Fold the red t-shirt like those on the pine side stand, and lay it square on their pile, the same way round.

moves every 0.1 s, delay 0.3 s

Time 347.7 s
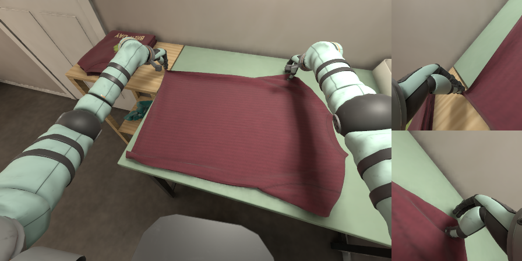C559 R597619390503599514517486598033t512516604i518562605m504562605e577564290 L463613402510597524462526411000t510460604i518462604m503457607e425584302

Rt500505500i500494500m500495500
Rt500505500i500494500m500495500
Rt500506500i500494500m500495500
Rt501506500i500494500m500495500
Rt501506500i500494500m500495500
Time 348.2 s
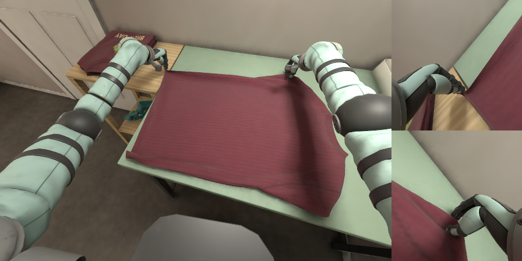C559 R597619390503599514517486598021t512520605i518553606m504554605e577564290 L463613402510597524462526411000t510460604i518462604m503457607e425584302

Rt500507500i500493500m500495500
Rt500507500i500493499m500495500
Rt500508499i500493498m500495500
Rt500508499i500494498m500495500
Rm500494499
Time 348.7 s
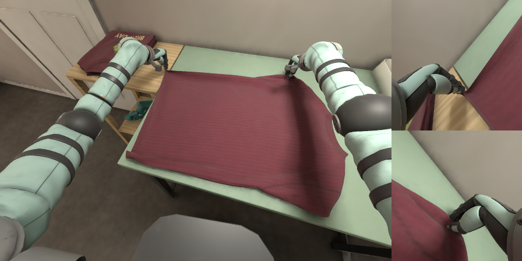C559 R597619390503599514517486598007t512526605i518545606m504546605e577564290 L463613402510597524462526411000t510460604i518462604m503457607e425584302

Ri499499500m500498499
Rt502519493i498490496m500494496
Rt504531486i497481491m501490494
Rt505536481i497477488m501487493
hold
hold
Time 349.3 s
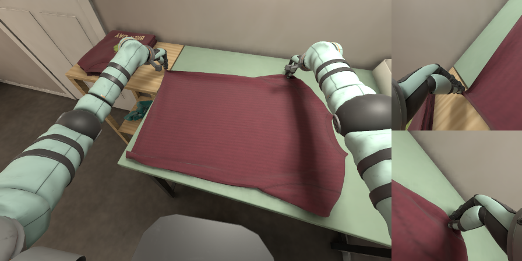C559 R597619390503599514517486598000t512529606i518542605m503543606e577564290 L463613402510597524462526411000t510460604i518462604m503457607e425584302

R500494496 L500496498
R500490496e505505497 L501494498499499500500
R500487495501500501500e510514493 L501492497498499501500
R500485493e512518491 L501491496498499501500
R499484491 L500490495
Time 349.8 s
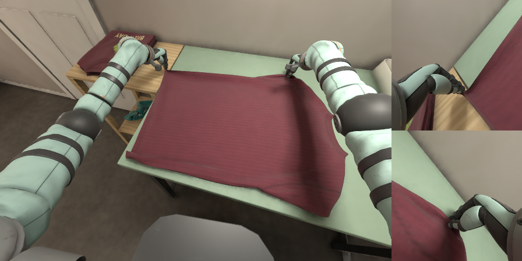C559 R597618390503599514517486598000t512530605i518541605m504541606e577564290 L463613401510597524463526411000t510460604i518462604m503457607e425584302

R499483491 L500490495498498501500
R499482491 L500490495
R498483491 L500490495498499500500
R498483491500500501500 L499490494498499500500
R499484490 L499490493499498501500
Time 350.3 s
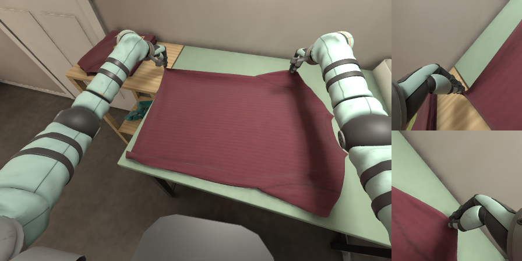C559 R597610388503599514517485597000t513530605i518541605m504541605e584573286 L464609400508598520464522409000t510460604i518462604m503457607e424583302

R499484489499500500500 L499491492499498501500
R499484488 L499491492498499500500
R498484488 L499491491498499500500
R498485487499500501500 L499492491499498501500
R498487486 L498493491499498501500
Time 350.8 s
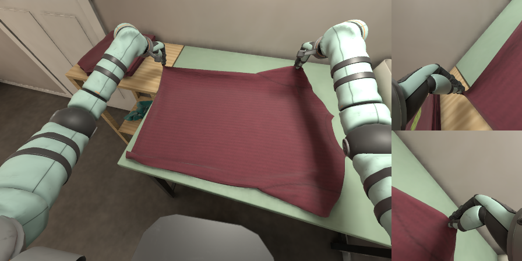C559 R596602383502599514517486598000t513530605i518541605m504541605e587577283 L463604397506598518466519408000t510460604i518462604m503457607e422582302

R498487487499500500500 L498493491498499500500
R498489487 L499493491
R498490488499500500500 L499494491499499500500
R499491489 L499495492
R499492490499500500500 L499495493500499500500
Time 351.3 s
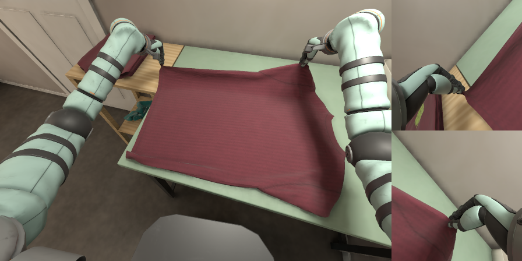C559 R595595377502599512517488598000t513530605i518541605m504541605e590581280 L462601393505599515468516407000t510460604i518462604m503457607e420582301

hold
hold
hold
hold
hold
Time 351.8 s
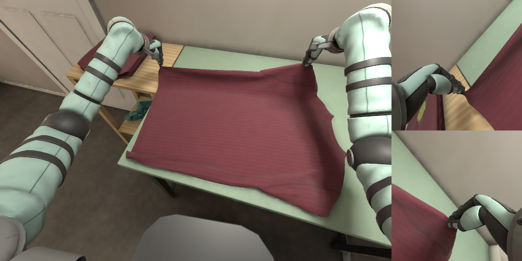C559 R595592373502599511517489598000t513530605i518541605m504541605e591582278 L462599390505599515470516406000t510460604i518462604m503457607e418583300

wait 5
R499496494499500501500 L499497496
R498494491 L498496493499499500500
R498494489499500500500 L498495491
R498494488e505501497 L498495490499500501500
R499494487498500500500 L498495490498500501500
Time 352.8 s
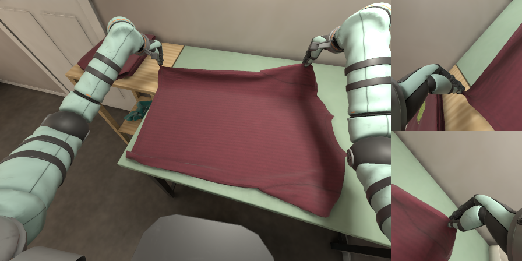C559 R594592372501599510517490598000t513530605i518541605m504541605e591582278 L462599389505599515470516406000t510460604i518462604m503457607e417583300

R499494486 L498495490498499500500
R498494486498500500500 L498495490
R497495485498500501500 L498496489499499501500
R497495484498500501500 L497497488498499501500
R498496484498500500500 L498496487498499500500
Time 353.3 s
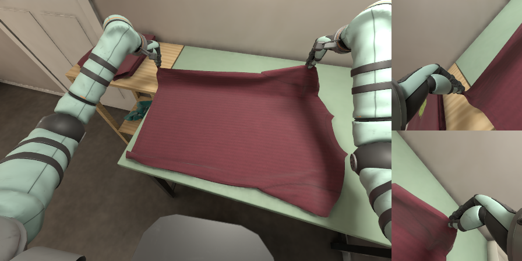C559 R594589366501600508517492598000t513530605i518541605m504541605e594585276 L461598385504599512471513405000t510460604i518462604m503457607e415583299

R498497483498500500500 L498496487498499500500
R497497482498500500500 L497498487498499501500
R497498482497500501500 L497499487498498501500
R497499482497500501500 L498499487497498500500
R497501481498500500500 L498500487497499500500
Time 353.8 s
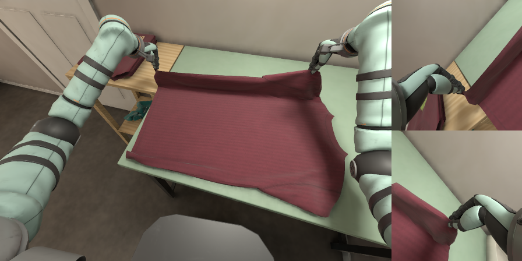C559 R592588358501600505517495598000t513530605i518541605m504541605e595588273 L460596378503599510472510405000t510459604i518462604m503457607e411584297

R497503480498500500500 L497501486498499501500
R497503480497500501500 L498502486498498501500
R497504481 L498503486497498500500
R497505481498499500500 L498504486497498500500
R497506481497499500500 L498504487498498501500
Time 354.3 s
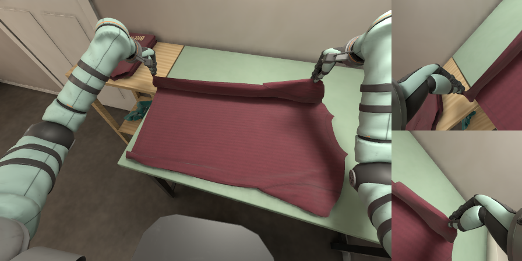C559 R590589348500600501518499598000t513530605i518541605m504541605e596593269 L458597371501600506474506404000t510459604i518462604m503457607e408585294

R497507482497500501500 L498505487498499501500
R497507483497500501500 L498505488498499500500
R498506484 L498504489498499500500
R498507485498500500500e498508493 L498505489498500501500
R498508486497500500500 L499506490498500501500
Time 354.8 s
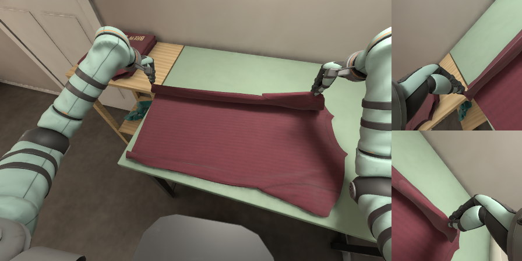C559 R589593337499600497517503598000t513530605i518541605m504541605e597598263 L457601364500600502477502403000t510459604i518462604m503457607e405587292

R498509487497500500500 L499506491498500500500
R498510488498500501500 L498506491498500500500
R498510489498500501500 L498506491498500500500
R498510489498500500500 L499507492498500500500
R498510490498500500500 L499508493498500501500
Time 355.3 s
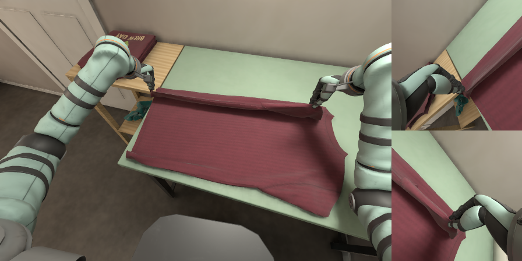C559 R588598330499600492517508598000t513530605i518541605m504540605e597602258 L456604359499600498478498403000t510459604i518462604m503457607e402589289

R499511491498500501500 L499507494
R499510492498500501500 L499507494499500500500
R498510492498500500500 L499507494
R498509493 L499506495499500500500
R499508494499500500500e495507495 L499505495
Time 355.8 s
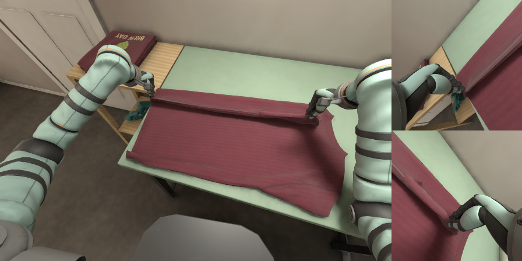C559 R587605324498599489517511598000t513530605i518541605m504540605e598606252 L456609355499600495478495403000t510459604i518462604m503457607e401591286

R499509494498500501500 L500505496499499500500
R501498498500500500500 L501496499500500500500
hold
L501495500
hold
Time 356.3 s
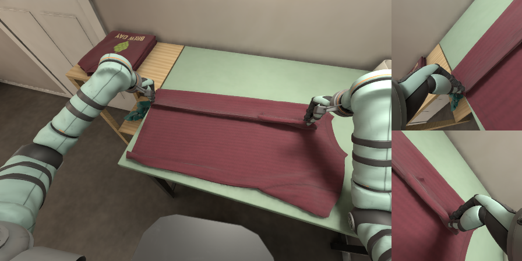C559 R586608322498599487517513598000t513530605i518541605m504540605e598608249 L455614353499600493478493403000t509459604i518462604m503457607e400593284

hold
Re504497500
R501498499e511493498
Re514490498
R500498499e513491497
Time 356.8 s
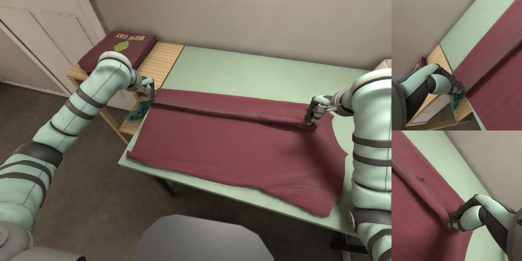C559 R587608322498599487517513598000t513530605i518541605m504540605e598608249 L455612353499600493477493403000t509459604i518462604m503457607e401592285

hold
hold
hold
hold
hold
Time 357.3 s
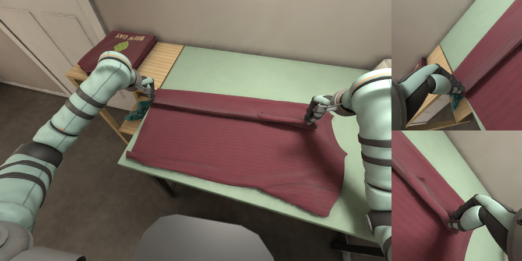C559 R586608322498599487517513598000t513530605i518541605m504540605e604604248 L455612354499600494477493403000t509459604i518462604m503457607e400592285

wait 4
Re517486497
R499498499e535468493
Re539459493
Re535455494
Re529453496
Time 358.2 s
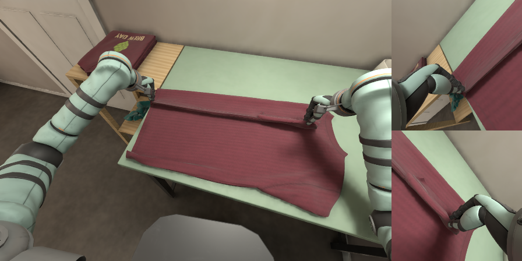C559 R586608322498599487517513598000t513530605i518541605m504540605e607602247 L455612354499600493477493403000t509459604i518462604m503457607e400592285

Re523453498
Re518454500
Re513455501
Re509457502
R500498499e505461504
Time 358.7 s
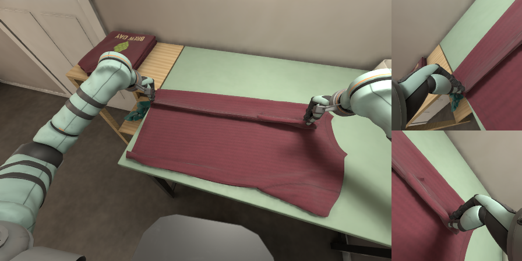C558 R586608322498599487517513598000t513530605i518541605m504540605e624577245 L455612354499600494477493403000t509459604i518462604m503457607e400592285

Re502471504
hold
hold
hold
Le498495501
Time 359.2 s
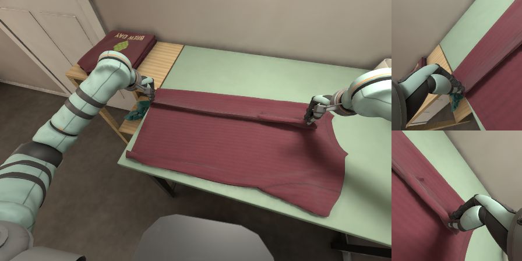C559 R586608322498599487517513598000t513530605i518541605m504540605e629555245 L455612353499600494477493403000t509459604i518462604m503457607e400592285

R500498499 Le488479504
Le481464507
Le481459508
Le485459508
Le490461508
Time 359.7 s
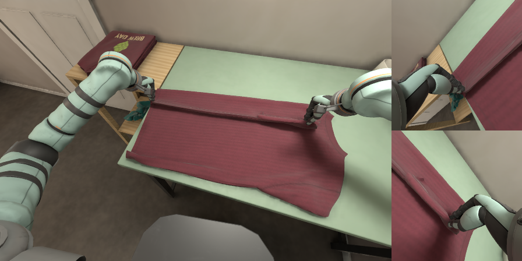C559 R586608322498599487517513598000t513530605i518541605m504540605e629554245 L455612354499600494477493403000t509459604i518462604m503457607e397588286

Le494462507
Le497464507
Le500468506
hold
Le501494502
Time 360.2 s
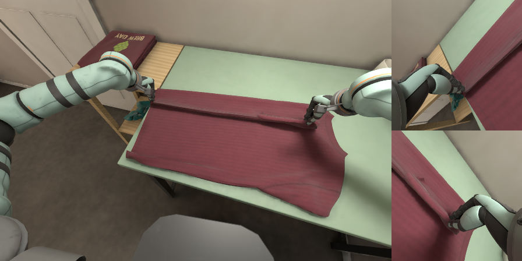C559 R586608322498599487517513598000t513530605i518542605m504540605e629554245 L455612353498600494477493403000t509459604i518462604m503457607e390565289

hold
hold
hold
R500502500501500500500 L499500498
R500505502 L499503498501499500500
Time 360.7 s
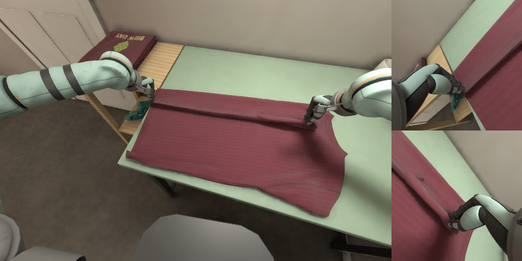C559 R586608322498599487517513598000t513530605i518542605m504540605e629554245 L455612353499600494477493403000t509459604i518462604m503457607e389556291

R500507503502500500500 L500504498
R501508503503499499500 L500505498
R501507503 L500505498501500500500
R500505502502500500500 L500504498
R500502501
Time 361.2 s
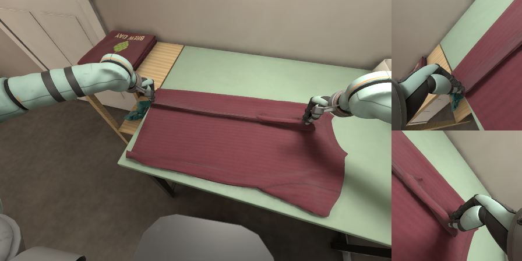C559 R586610323498599489517511598000t513530605i518542605m504540605e629556246 L455613353499600494478494403000t509459604i518462604m503457607e389557291

R500500500
hold
hold
hold
hold
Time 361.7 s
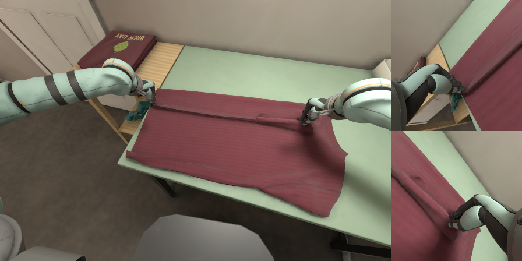C559 R587613325498600492517508598000t513530605i518542605m504540605e629558246 L455616353499600495478495403000t509459604i518462604m503457607e389558290

L499499499
L499499500
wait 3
Rt504532484i497481490m500492495 Lt507473486i497515491m501512493
Rt502515493i499498498m500503498 Lt505491495i499501498m500500497
Rt500495499i500512501m499517501 Lt503515501i501485502m500489499
Rt500486500i500517501m498519501 Lt504520501i501481502m501485498
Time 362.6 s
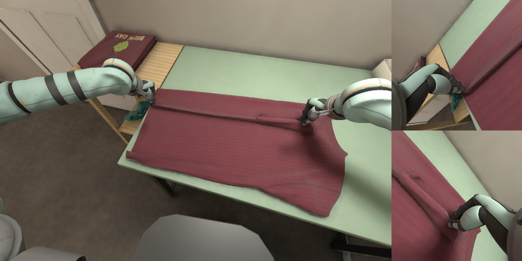C559 R587613325498600492517508598000t513530605i518542605m504540605e628558246 L455616353499600495478495403000t509459604i518462604m503457607e389558290

Rt500483500i499517499m499517500 Lt506522501i499480501m501487498
Rt500489500i500511499m500508499 Lt504519500i499484500
Rt500496500i500505499 Lt500509500i499493500m500496500
Ri500501500 Lt499503500i500498500
Rm500499500 Li500501500m500501500
